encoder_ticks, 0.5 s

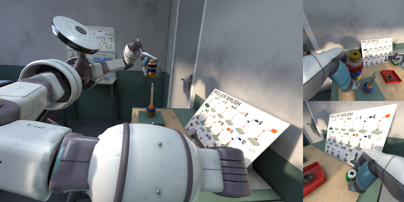R joints -33 104 58 83 144 -54 -23, 737 -495 874, -19 54 -82, 94 34 0, 30, tips 22 22 153, 22 92 154, 9 54 85. L joints 135 56 -67 133 82 -75 92, 591 47 1125, 0 -52 -85, -100 1 0, 47, tips 21 -24 153, 30 -91 155, 6 -92 154. Torso joints 284. Base. Camera 494 -872 1262, 11 94 -33, 99 -10 5
1669,3231,2707,2988,3684,1429,1783,30,22,22,153,22,92,154,9,54,85,3581,2683,1289,3561,2977,1198,3092,47,21,-24,153,30,-91,155,6,-92,154,284,0,0,2048

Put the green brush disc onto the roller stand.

1775,3192,2698,3119,3578,1445,1962,15,23,42,150,24,73,151,9,54,80,3582,2683,1290,3560,2978,1197,3092,32,25,-62,142,29,-67,149,7,-78,149,284,0,0,2048
